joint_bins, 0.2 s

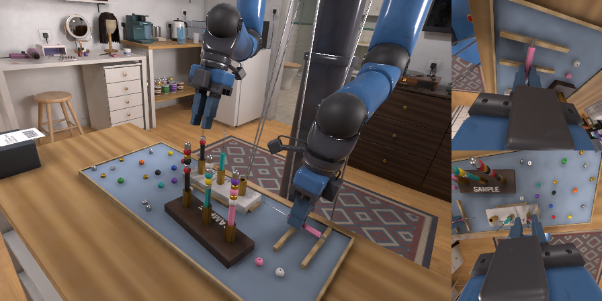R joints -26 -2 110 -6 -92 21, 456 -63 173, 29 2 -96, 7 -100 0, 22. L joints 3 0 87 6 -84 90, 455 210 48, 7 -11 -99, 100 6 6, 10. Torso joints 801. Base. Camera 892 353 404, -71 -55 -45, -64 77 7

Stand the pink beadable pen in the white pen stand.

128 133 141 127 110 129 60 135 119 141 150 135 131 21 128 128 128 128
